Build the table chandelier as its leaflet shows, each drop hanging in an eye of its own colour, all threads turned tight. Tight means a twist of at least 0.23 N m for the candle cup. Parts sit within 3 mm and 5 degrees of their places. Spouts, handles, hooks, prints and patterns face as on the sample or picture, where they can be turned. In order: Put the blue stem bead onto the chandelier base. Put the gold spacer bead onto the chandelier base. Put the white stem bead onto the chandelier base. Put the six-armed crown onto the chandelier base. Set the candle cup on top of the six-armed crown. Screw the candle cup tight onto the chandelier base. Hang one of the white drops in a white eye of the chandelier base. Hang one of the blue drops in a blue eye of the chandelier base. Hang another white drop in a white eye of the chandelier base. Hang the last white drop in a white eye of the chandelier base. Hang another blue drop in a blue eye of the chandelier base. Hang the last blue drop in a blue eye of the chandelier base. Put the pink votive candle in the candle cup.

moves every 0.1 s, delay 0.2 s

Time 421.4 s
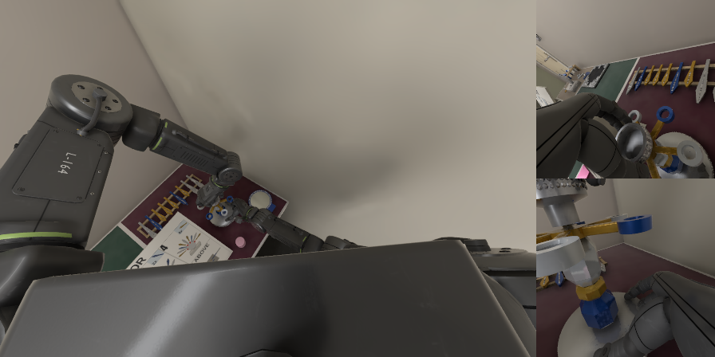C561 R456686312424564489485500599049t517498605i516581606m506538553r492536547l482535543e544620256 L449649311500600501590499543052t512494605i521429606m505429606r492466549l482466544e426549306 E495561

L501500499499425499500m500501500r500501504
L501500500499424499500r500500502l500500501e463511482
L501500500499423499500l501501502
L501500501499423499500r500500501e450513468
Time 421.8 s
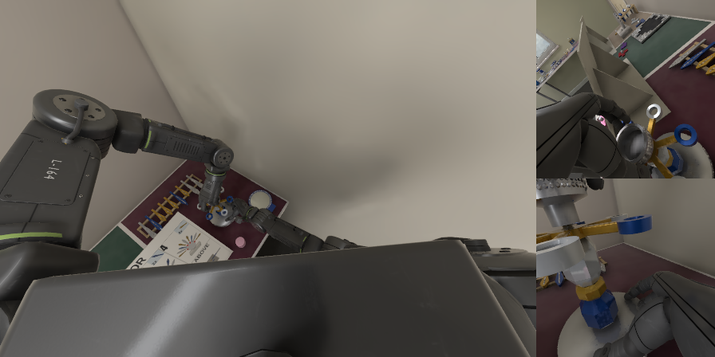C561 R456686312424564489485500599049t518498605i516580606m506538553r492536547l482535543e544620256 L450650310500600501539499592056t512495605i520427606m505426605r492467554l482467548e418554302 E495561

L500499501499423499500e445518459
L500499501499423499500
L499499501500423499500e451506456
L499499501500423499500
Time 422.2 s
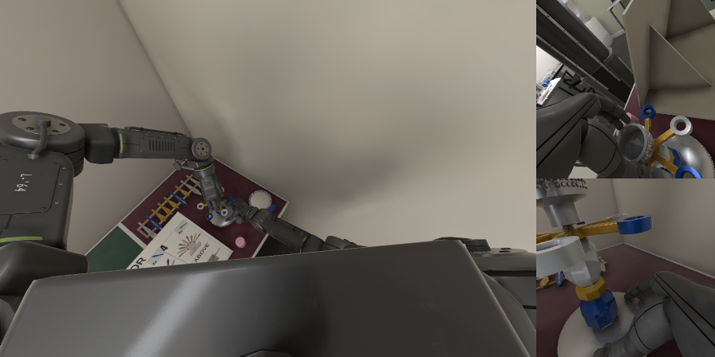C561 R456686312424564489485500599049t518498605i516580606m506538553r492536547l482535543e544620256 L450650310500600501459499591055t512495605i520427606m505427605r492467555l482468550e404558294 E495561

L500499501500423499500
L500499501500426499500e468494462
L501498500501446498500
L502498499501468497500
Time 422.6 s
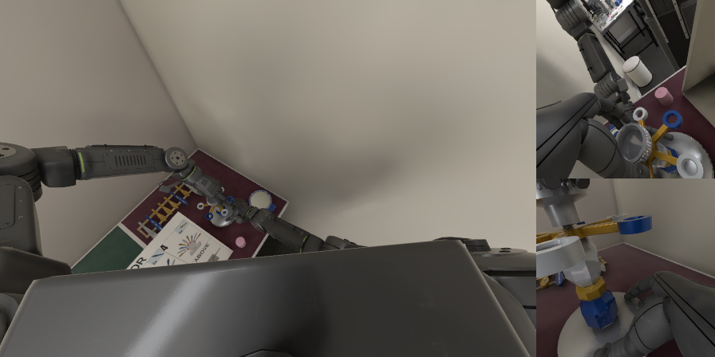C561 R456686312424564489485500599049t518498605i516581606m506538553r492536547l482535543e544620256 L450650311499600500405499532055t512495605i520427606m505427605r492467556l482468550e389558281 E495561

Rt496515501i498486501
hold
hold
hold
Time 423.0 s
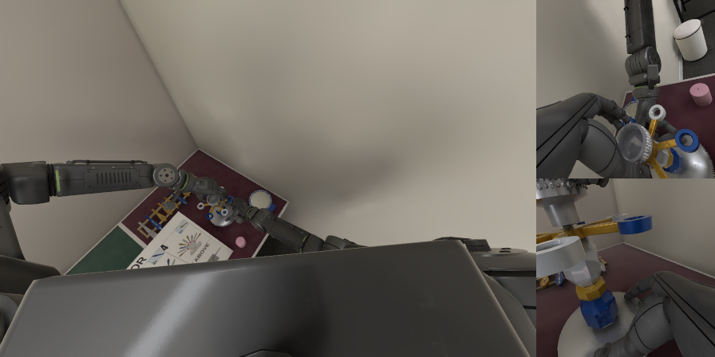C561 R456686313424564489485500599049t517498605i516581606m506538553r492536547l482535543e544620257 L450650311500600500401500487055t512495605i520427606m505427605r492467556l482468550e384557275 E495561

hold
L500500500500502500500t500498500m500503500
L500500500500503501500t500495500i500503500m500505500
hold
L500500500500503501500t500496500m500505500
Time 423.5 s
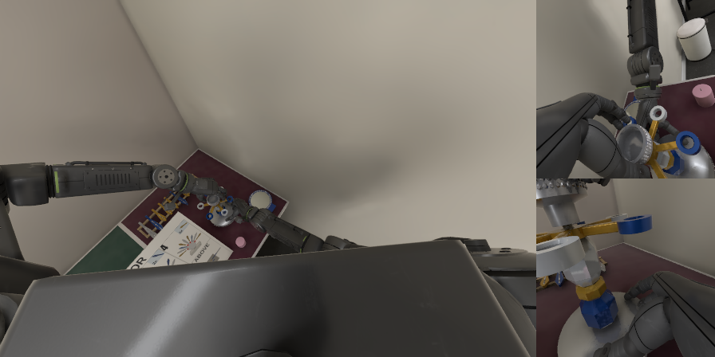C561 R456686312424564489485500599049t518498605i516581606m506538553r492536547l482535543e544620257 L450650311501600501401501485055t512495605i520427606m505427605r492467556l482468550e384557275 E495561

L501499500500506500500t500496500i500503500m500505500
L501499499500514500500t500501500i500503500m500505500
L500500499500533500500t500501500i500503500m500505500
L500500499500552501500i500504500m500505500e518514520
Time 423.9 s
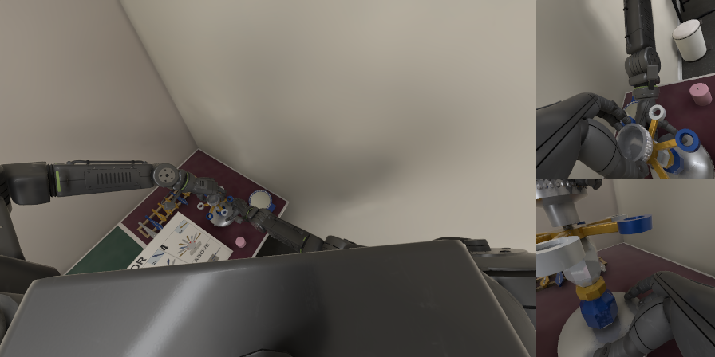C561 R456686312424564489485500599049t518498605i516581606m506538553r492536547l482535543e544620257 L450650311500600500401500489046t513491605i520430606m505434605r492467556l482468550e384558275 E495561

L500500498499566500500i500505500m501500500
L500499498499573500500i500505500e536508539
L500499498499576500500i500506500
L500499499499577500500t500496499i500503499m500503499e545501541
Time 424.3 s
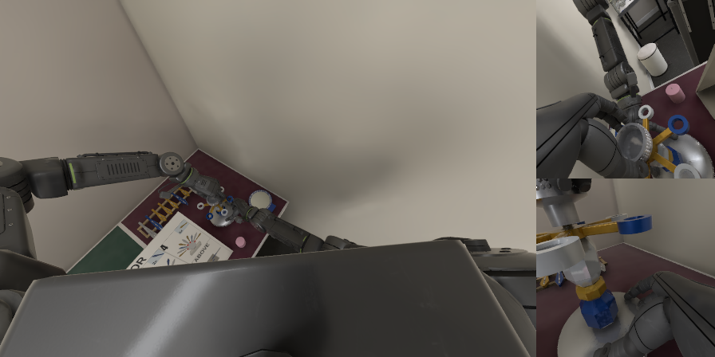C561 R456686312424564489485500599049t518498605i516581606m506538553r492536547l482535543e544620257 L450650311499600501405499532043t513492605i520434606m505437606r492467556l482468550e388561279 E495561

L499499499499577500500t501488499i500505499m500506499r500500498l500500498e550495542
L499499500499577501500t501482498i499508498m499509498e554484542
L498499500500577501500t501482498i499509498r500500497e553479538
L499499500500577501500t500481497i499511498m500510497l501500498e552475533
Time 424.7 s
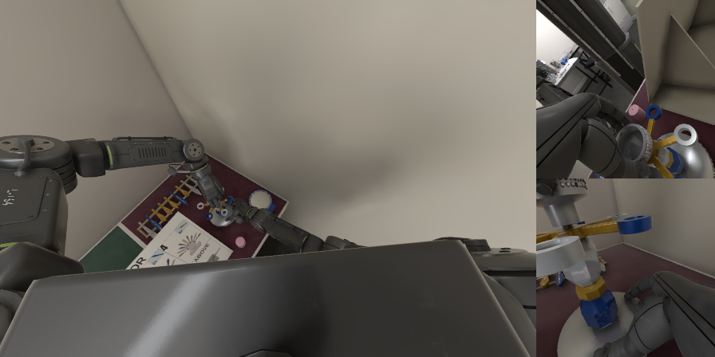C561 R456686312424564489485500599049t518498605i516581606m506538553r492536547l482535543e544620256 L450650310500600501458500591041t513490604i520437605m506437605r492467555l482468550e401563291 E495561

L498499500500577501500r500500498e549475527
L498499501500577501500r500500498l501500498
L498499501500577501500r500500498l500500498e538480516
L499499501500574501500
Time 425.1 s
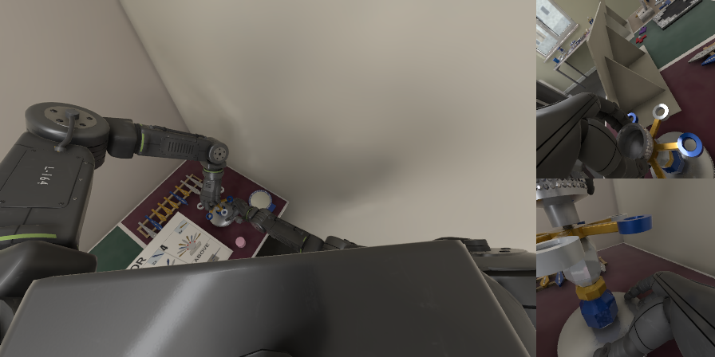C561 R456686312424564489485500599049t518498605i516581606m506538553r492536547l482535543e544620256 L450650310501600500538499593039t514489604i520437605m506438605r492467552l483467547e416556302 E495561

L500499501500555501500r500500498l500500498
hold
hold
Lr500499498l500499499
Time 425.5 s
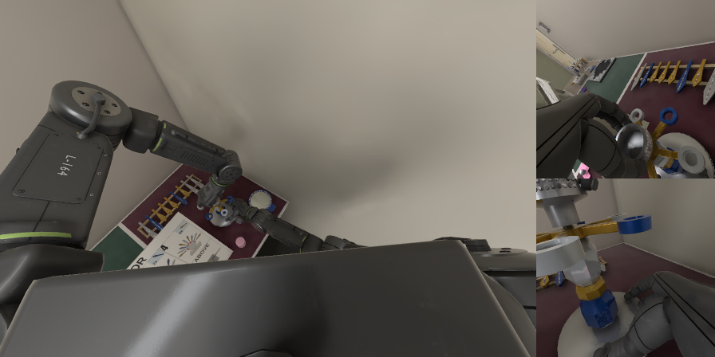C561 R456686312424564489485500599049t518498605i516581606m506538553r492536547l482535543e543620257 L449650310500600500592500540038t513489604i520437605m506438605r492467550l483467545e426551306 E495561

L500499500501502500500
hold
hold
Lm499511497r499499499l500499499
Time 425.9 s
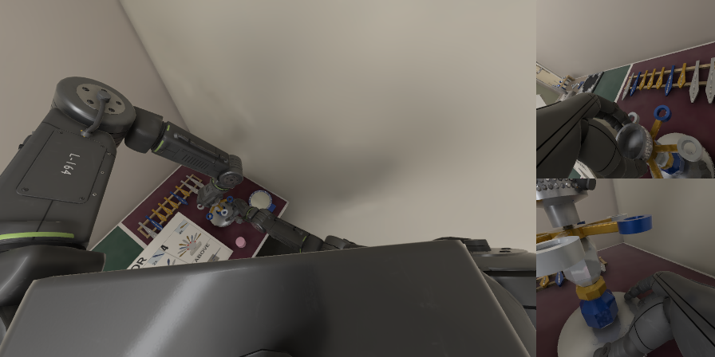C561 R456686312424564489485500599049t518498605i516581606m506538553r492536547l482535543e544620257 L449650311499600499596501529038t512488604i520437606m506438605r492466549l482467544e428550306 E495561

Lt501486498i499509498m500508498
L500499500501498499500t500495500i500503500m500503500r500499500l501500500
L500499500501497499500t500501500i500499500m501500500r501501501l500501501
Lt500501500i500499500m500499500
L500500500500497499500t500502500i500498500m500498500
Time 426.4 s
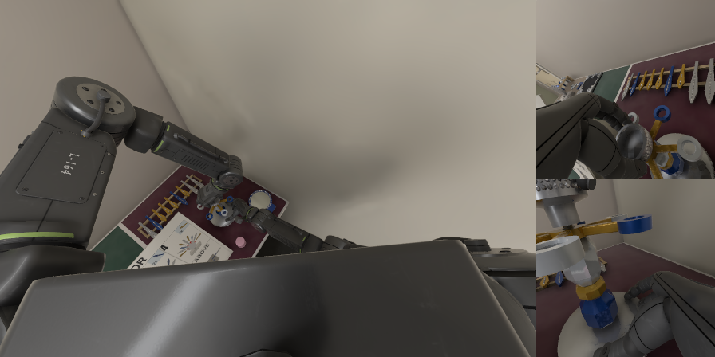C561 R456686312424564489485500599049t518498605i516581606m506538553r492536547l482535543e544620257 L449650311499600500596501529040t512489605i520436606m506437606r492465548l482466543e428550306 E495561

L500500500500493499500t500502500i500498500
L500500499500485499500t501505500i500493500m500493499r500500501l500500501
L500500499500467499500t501505500i500492500m500490499r499500503l500500503e491507497
L500500499500448500500t501503500m500492499r499501503l500501503
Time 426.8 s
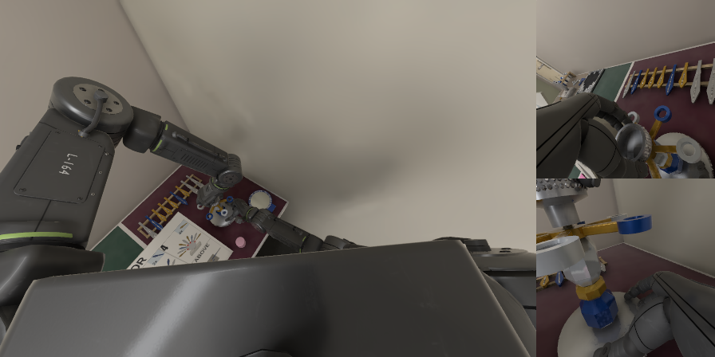C561 R456686312424564489485500599049t518498605i516581606m506538553r492536547l482535543e543620257 L449650311500600500594500533045t512491605i520434606m506434606r493466548l482467544e427550306 E495561

L500500499500434500500i500498500m500497500r499499504l501501503e477513491
L501500499499427499500r500499503l501501502
L501500499499425499500r500499503e467513485
L501499499499424499500r500500502l500500501
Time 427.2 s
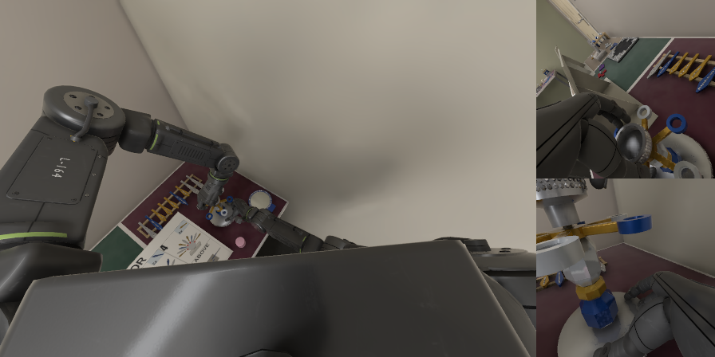C561 R456686312424564489485500599049t518498605i516581606m506538553r492536547l482535543e543620256 L449650311500600501571499570056t513495605i520427606m506426605r492467552l482467547e422553304 E495561

L501499500499423499500t500499500m500501500l500500501e458508477
L501499500499423499500r500500501e451511469
L501500501499423499500l500500501
L500500501499423499500
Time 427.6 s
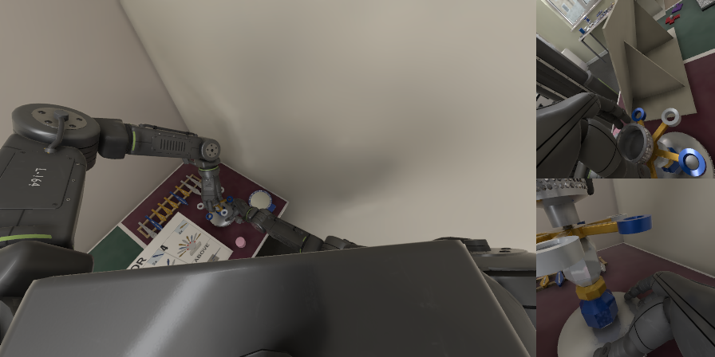C561 R456686312424564489485500599049t518498605i516581606m506538553r492536547l482535543e544620256 L450650310500600501499499600056t513495605i520427606m506426605r492466555l482468549e411556299 E495561

L500499501500423499500l500499501
L500499501500423499500
L500499501500423499500
L500499501500426499500e468495462
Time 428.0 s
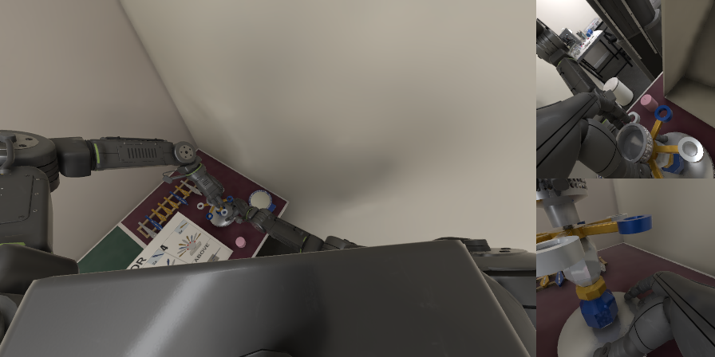C561 R456686312424564489485500599049t518498605i516581606m506538553r492536547l482535543e544620256 L450650311500600501420499559055t513494605i520427606m506427605r492466555l482467550e396559288 E495561

L501498500500445498500
hold
hold
hold
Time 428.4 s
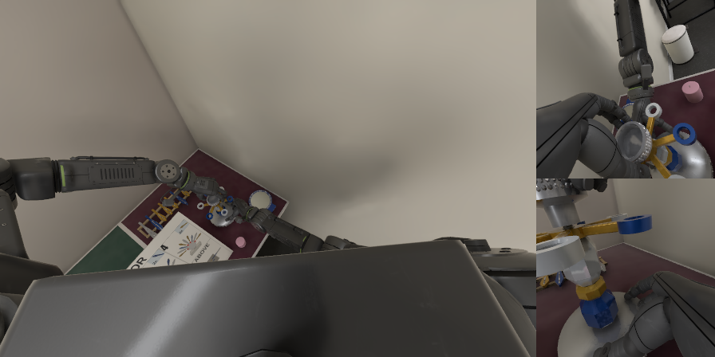C561 R456686312424564489485500599049t518498605i516581606m506538553r492536547l482535543e544620257 L450650311499600500400499492055t513494604i520427606m506427605r492466555l482467550e386557277 E495561

hold
hold
L500500499500501500500t500497500m500503500
L500500499500502500500t500495500i500503500m500505500
Lm500505500
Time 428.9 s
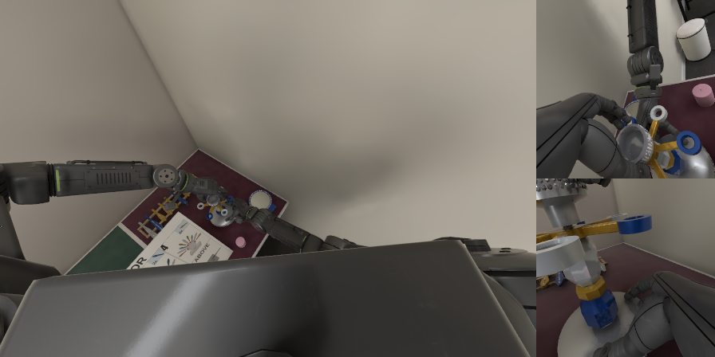C561 R456686312424564489485500599049t518498605i516581606m506538553r492536547l482535543e544620257 L450650311501600500401501485055t513494604i520427606m506427605r492466555l482467550e384557275 E495561

L500500499500503500500t500495500m500505500
L500500499500507500500t499500500i500503500m500505500
L500500499500515501500t500501500i500503500m500505500
L500500499500533501500i500504500m500505500
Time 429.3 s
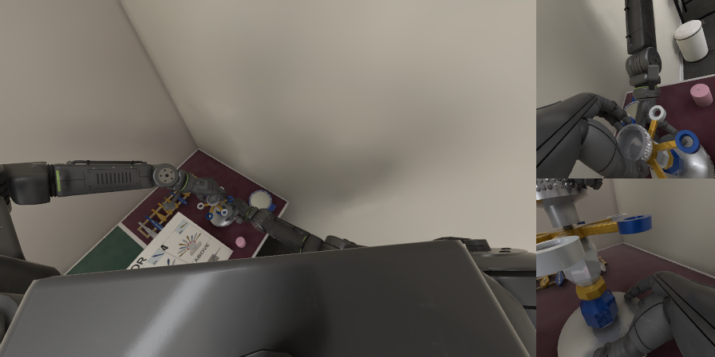C561 R456686312424564489485500599049t518498605i516581606m506538553r492536547l482535543e544620257 L450650311501600500401501487046t513490605i520430606m506433605r492466555l482467550e384557275 E495561

L501500499500552501500i500505500m500501500e518514520
L501500499500566500500i500506500
L501500498499573499500i500506500m500499500e536510538
L500499498499576499500t500499500i500502500m500501500
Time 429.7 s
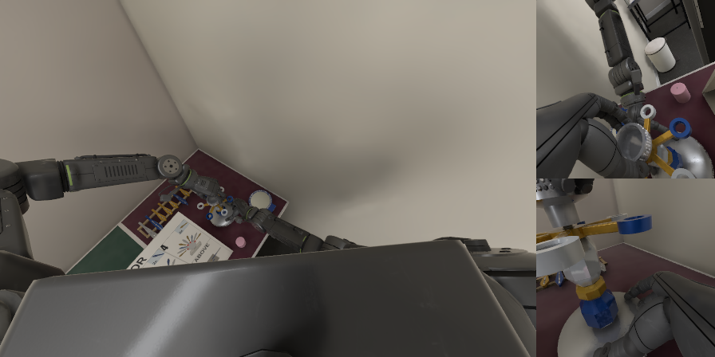C561 R456686312424564489485500599049t518498605i516581606m506538553r492536547l482535543e544620257 L450650311499600500403499523043t513491605i520435606m505436606r492466555l482467550e386560277 E495561

L499499498499577500500t500492500i499505499m500504499l500500499e545501541
L499499499500577500500t501485498i499508498m500507498r500500498l500500498e547493540
L499499500500577501500t501480497i499510497m500509497e551486540
L499499500500577501500i499509498r500500497l501500498e552479537
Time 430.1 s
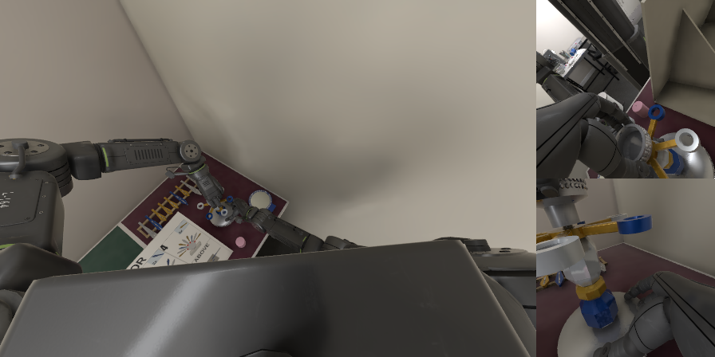C561 R456686312424564489485500599049t518498605i516581606m506538553r492536547l482535543e544620256 L450650310501600500449500586041t513491605i520437606m505437605r492466555l482467550e397563288 E495561

L499498500500577501500t500480497i499511498m499509498l501499498e549479531
L499498501500577501500r500500498e550474528
L498499501500577502500r500500498l500500498e545474522
L498499501500577501500r500500498l500500498e541475518
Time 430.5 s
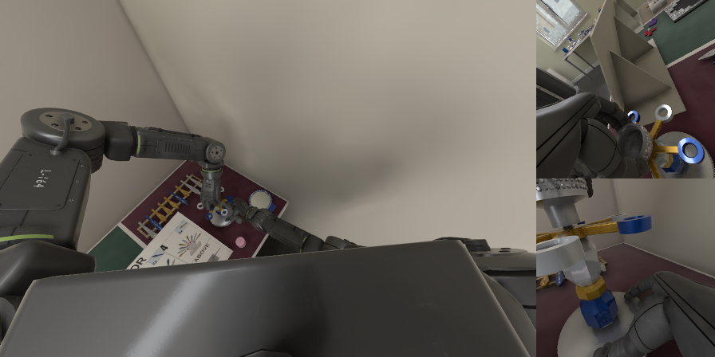C561 R456686312424564489485500599049t518498605i516581606m506538553r492536547l482535543e544620256 L450650310501600500528499596039t514489605i520438605m505438605r492466552l483466547e412558299 E495561

L499499501500574501500
L500499501500555501500r500500498l500500498
hold
hold
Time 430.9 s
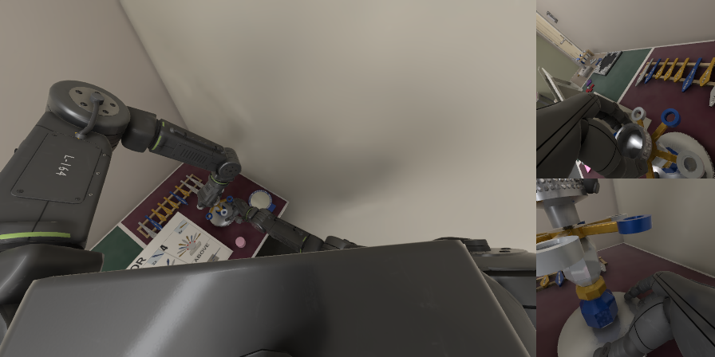C561 R456686312424564489485500599049t518498605i516581606m506538553r492536547l482535543e544620256 L449650310500600500589500546038t513489605i520437606m505438605r492466550l482466545e425551305 E495561

L500499500501505500500t500482497r500499498l500499499
hold
hold
Lt500485498i499511498m501508498r499499499l500499499
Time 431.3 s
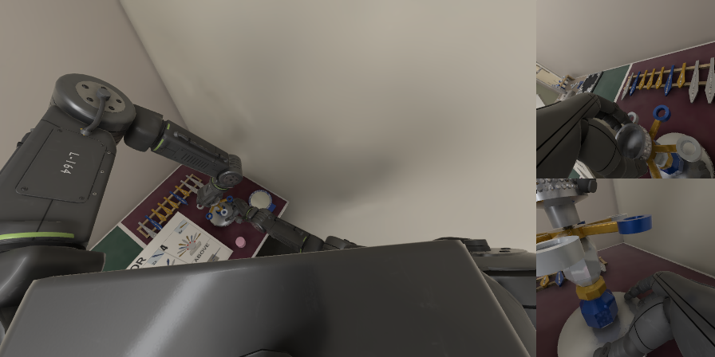C561 R456686312424564489485500599049t518498605i516581606m506538553r492536547l482535543e544620256 L449650311500600500596500529038t513489605i520437606m505438605r492466548l482466544e428549306 E495561

Lt500491499i499507499m501505499
L500499499500499499500t500497500i500502500m500502500r500499500
L500499499500498499500t500501500i500499500m499500500r501501501l500501501
Lt500501500i500499500m499499500
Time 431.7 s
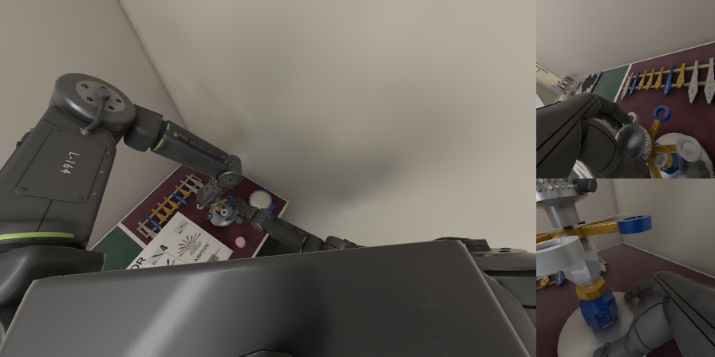C561 R456686312424564489485500599049t518498605i516581606m506538553r492536547l482535543e544620256 L449650311500600500596500528039t512489605i520437606m505437606r491465547l482465543e428549306 E495561

L501499500500497500500t500501500i500498500m500498500
L500499499500493500500t500502500i500498500m500498500
L500499499500485500500t500505500i500493500m500493500r500500501l500500501
L500499499500467500500t500505500i500492500m500492500r499500503e491507497
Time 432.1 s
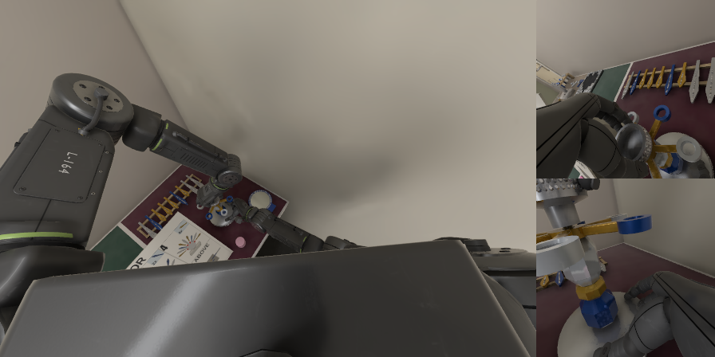C561 R456686312424564489485500599049t518498605i516581606m506538553r492536547l482535543e544620256 L449650311500600500595500531043t512491605i520435606m505435606r492466548l482466544e427549306 E495561

L500499499500448500500t500503499m500493499r499501503l501501504
L501499498500434500500r499500505l500500503
L501500498499427499500t501499500r500500504l500500503e469515487
L501500499499424499500i499500499r500500503l500500502
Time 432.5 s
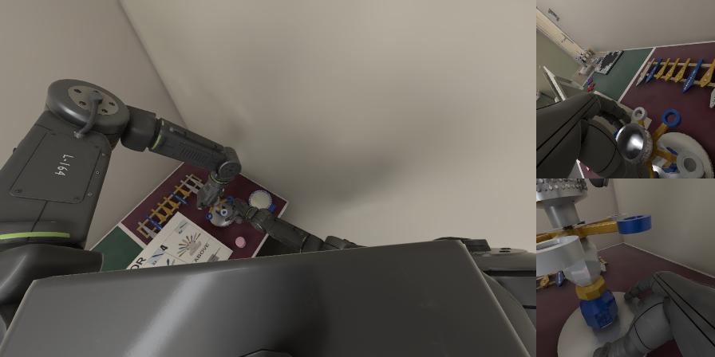C561 R456686312424564489485500599048t518498605i516581606m506538553r492536547l482535543e544620256 L449650311500600500583499556055t512495605i521427606m505428606r492466550l482466545e425551305 E495561

L501500500499423499500r500500502e463510482
L501500500499423500500
L501499501500423500500r500500501l500500501e452511470
L500499501500423499500e446515461
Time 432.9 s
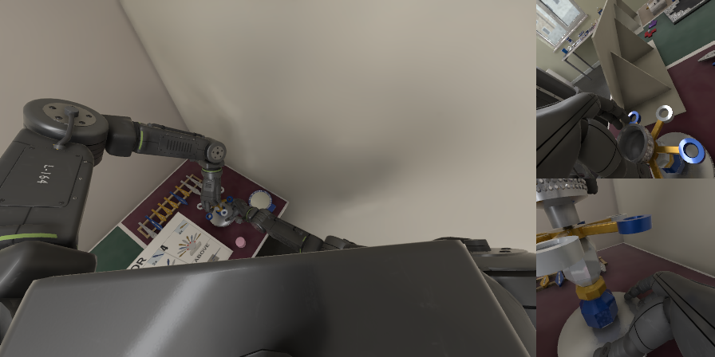C561 R456686312424564489485500599048t518498605i516581606m506538553r492536547l482535543e544620256 L450650310500600500519500598055t513494604i520427605m505426605r492466554l482466548e415555301 E495561

L500499501500423499500
L499499501500423499500
L500499501500423499500l501501501
L500499501500423499500
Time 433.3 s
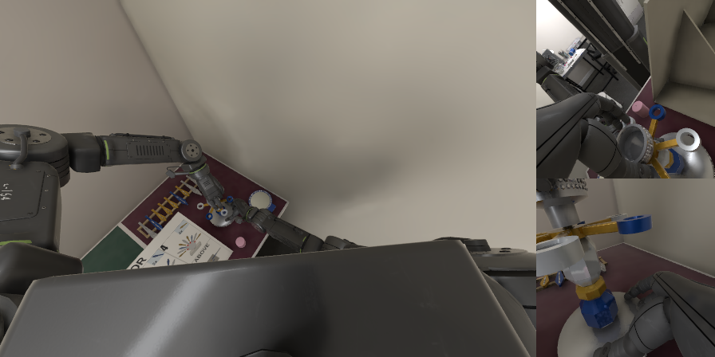C561 R456686312424564489485500599048t518498605i516581606m506538553r492536547l482535543e544620256 L450650310500600501433499574055t513494605i520427605m505426605r492466555l482466549e400559291 E495561

L500499501500427499500e468495462
L501498500500446498500
L502498499501468497500
hold
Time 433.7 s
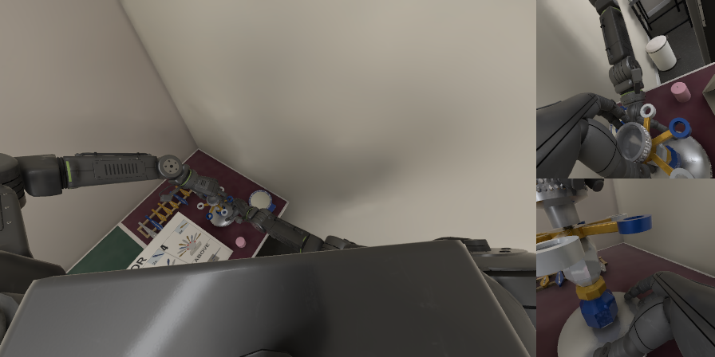C561 R456686312424564489485500599048t518498605i516581606m506538553r492536547l482535543e544620257 L450650311498600500400498504055t513494605i520427605m505426605r492466555l482467550e387558279 E495561

hold
hold
hold
hold
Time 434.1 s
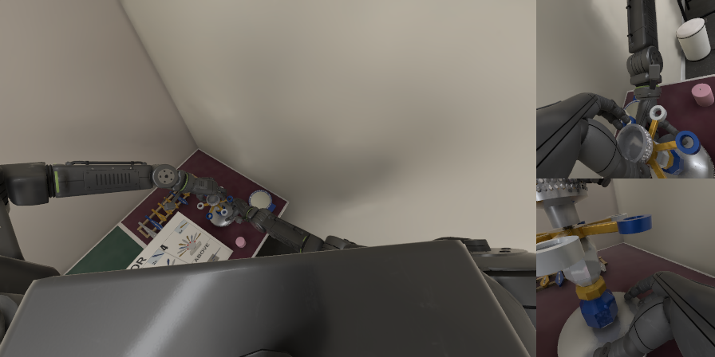C561 R456686312424564489485500599048t518498605i516581606m506538553r492536547l482535543e544620257 L450650311500600500401500485055t513494605i520427605m505426605r492466555l482467550e384557275 E495561

L500500500499502500500t500497500i500504500m501503500
L500500500499503500500t500495500i500506500m501505500
Li500506500
L501500500500503500500t500496500i500506500m500505500
L501499500500506500500t499496500i500505500m500505500
